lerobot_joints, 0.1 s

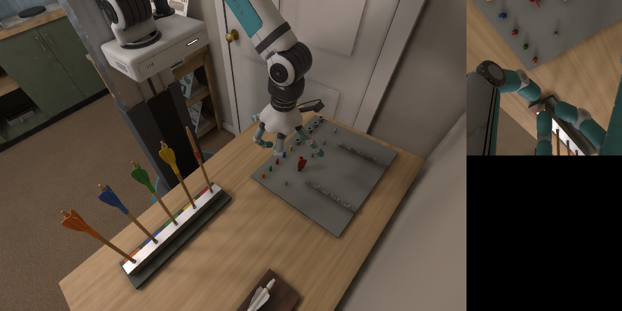R joints -2 44 92 0 49 91, 623 21 210, -8 -1 -100, 3 -100 1, 24, tips 0 -20 133, 113 -37 129, 11 16 133, -11 16 133, -111 -36 131. Torso joints 829. Base. Camera 889 -357 718, -50 41 -76, 72 68 -11
{"j1.pos": -2.3, "j2.pos": 43.7, "j3.pos": 92.1, "j4.pos": -0.4, "j5.pos": 48.8, "j6.pos": 90.9, "grip.pos": 15, "thumb_x.pos": 0.0, "thumb_y.pos": -19.7, "thumb_z.pos": 132.8, "index_x.pos": 112.8, "index_y.pos": -36.9, "index_z.pos": 128.9, "middle_x.pos": 11.3, "middle_y.pos": 16.5, "middle_z.pos": 132.9, "ring_x.pos": -11.4, "ring_y.pos": 16.1, "ring_z.pos": 132.9, "little_x.pos": -111.1, "little_y.pos": -35.9, "little_z.pos": 130.9, "t1.pos": 829.0, "forward.pos": 0.0, "left.pos": 0.0, "turn_left.pos": 0.0}

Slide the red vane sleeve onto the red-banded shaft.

{"j1.pos": -6.8, "j2.pos": 49.1, "j3.pos": 88.2, "j4.pos": 0.2, "j5.pos": 45.4, "j6.pos": 96.4, "grip.pos": 15, "thumb_x.pos": 0.0, "thumb_y.pos": -19.1, "thumb_z.pos": 132.8, "index_x.pos": 112.8, "index_y.pos": -37.0, "index_z.pos": 128.8, "middle_x.pos": 11.3, "middle_y.pos": 16.6, "middle_z.pos": 132.9, "ring_x.pos": -11.6, "ring_y.pos": 15.4, "ring_z.pos": 132.9, "little_x.pos": -113.3, "little_y.pos": -36.6, "little_z.pos": 128.6, "t1.pos": 829.0, "forward.pos": 0.0, "left.pos": 0.1, "turn_left.pos": 0.0}
